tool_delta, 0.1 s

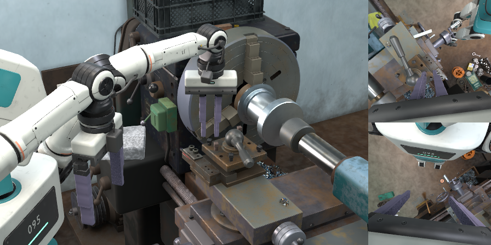R -168 731 1003, 0 100 0, 32 0 95, 128. L 61 804 1396, 0 100 0, -100 0 2, 22. Camera 1113, 0 49 87, 100 1 0

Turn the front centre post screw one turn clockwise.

R500500500 L515533486500500500540
